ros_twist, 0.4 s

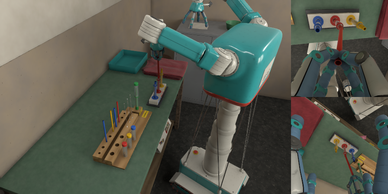R 359 -110 477, 0 0 -100, -19 98 0, 126, tips 0 -73 123, 72 0 123, 0 72 123, -72 0 123. L 449 146 317, 7 -20 -98, 90 -41 14, 4, tips 0 7 123, 9 0 123, 0 -11 124, -8 0 122. Base. Camera -255 1131 903, 51 -63 -59, -78 -63 -1

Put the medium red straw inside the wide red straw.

right_twist: {linear: {x: 0.000, y: 0.000, z: 0.000}, angular: {x: 0.00, y: 0.00, z: 0.00}}
right_gripper: {position: 0.126}
right_thumb: {thumb_x: 0.000, thumb_y: 0.000, thumb_z: 0.000}
right_index: {index_x: 0.000, index_y: 0.000, index_z: 0.000}
right_middle: {middle_x: 0.000, middle_y: 0.000, middle_z: 0.000}
right_ring: {ring_x: 0.000, ring_y: 0.000, ring_z: 0.000}
left_twist: {linear: {x: 0.012, y: -0.029, z: 0.002}, angular: {x: 0.19, y: 0.07, z: 0.00}}
left_gripper: {position: 0.000}
left_thumb: {thumb_x: 0.000, thumb_y: 0.000, thumb_z: 0.000}
left_index: {index_x: 0.000, index_y: 0.000, index_z: 0.000}
left_middle: {middle_x: 0.000, middle_y: 0.000, middle_z: 0.000}
left_ring: {ring_x: 0.000, ring_y: 0.000, ring_z: 0.000}
cmd_vel: {linear: {x: 0.000, y: 0.000}, angular: {z: 0.000}}
